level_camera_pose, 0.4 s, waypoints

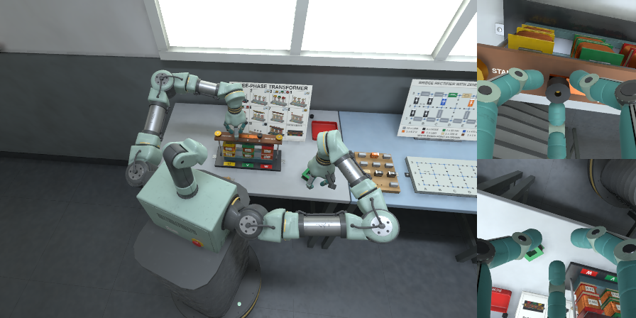R 269 927 559, 0 100 1, -95 0 31, 33, tips 0 -25 146, 21 12 147, -21 13 146. L -44 973 861, 0 100 0, 83 0 55, 30, tips 0 23 147, 20 -11 147, -20 -11 146. Base. Camera 1175, -3 81 59, 100 3 0
R567732390500600501405500531033t500500500i500500500m500500500 L489743465500600500583500555030t500500500i500500500m500500500 B500500500

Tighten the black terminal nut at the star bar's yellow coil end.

Rt500501500 L489743465500600500493500600031
